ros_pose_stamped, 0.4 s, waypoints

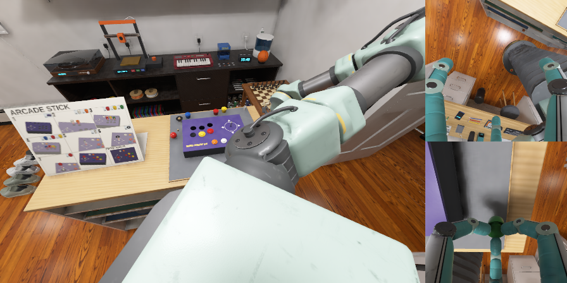R 32 -567 68, 0 0 -100, -99 -15 0, 18, tips 0 -18 132, 15 8 133, -15 8 133. L 403 206 472, 0 0 -100, 0 -100 0, 142, tips 0 82 147, 71 -41 147, -71 -41 147. Base. Head -62 52. Camera 58 -69 605, 28 -55 -79, -89 -46 0
right_pose: {position: {x: 0.0317, y: -0.5666, z: 0.0682}, orientation: {x: 0.757, y: -0.654, z: 0.001, w: 0.001}}
right_gripper: {position: 0.0184}
right_thumb: {thumb_x: 0.0000, thumb_y: -0.0176, thumb_z: 0.1324}
right_index: {index_x: 0.0153, index_y: 0.0084, index_z: 0.1327}
right_middle: {middle_x: -0.0145, middle_y: 0.0079, middle_z: 0.1328}
left_pose: {position: {x: 0.4027, y: 0.2055, z: 0.4724}, orientation: {x: -1.000, y: -0.001, z: 0.001, w: 0.000}}
left_gripper: {position: 0.1421}
left_thumb: {thumb_x: 0.0000, thumb_y: 0.0820, thumb_z: 0.1466}
left_index: {index_x: 0.0711, index_y: -0.0411, index_z: 0.1465}
left_middle: {middle_x: -0.0711, middle_y: -0.0411, middle_z: 0.1465}
base: {forward: 0.0000, left: 0.0000, turn_left: 0.000}
head: {pan: -1.089, tilt: 0.904}

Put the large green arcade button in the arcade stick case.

right_pose: {position: {x: 0.0986, y: -0.5379, z: 0.1256}, orientation: {x: 0.754, y: -0.657, z: 0.001, w: 0.000}}
right_gripper: {position: 0.0036}
right_thumb: {thumb_x: 0.0000, thumb_y: -0.0136, thumb_z: 0.1294}
right_index: {index_x: 0.0083, index_y: 0.0054, index_z: 0.1287}
right_middle: {middle_x: -0.0075, middle_y: 0.0039, middle_z: 0.1278}
left_pose: {position: {x: 0.4020, y: 0.2071, z: 0.4724}, orientation: {x: -1.000, y: -0.001, z: 0.000, w: -0.001}}
head: {pan: -1.087, tilt: 0.904}
